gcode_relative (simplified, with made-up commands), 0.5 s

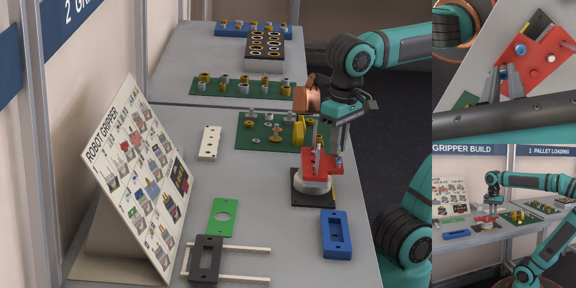R 296 93 101, 1 0 -100, 77 64 1, 14. Camera 729 1506 798, -9 -90 -43, -100 9 3

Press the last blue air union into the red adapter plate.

G91 G1 X-0.6 Y-0.8 Z-5.6 A0.0 B0.0 C0.0 S0.5
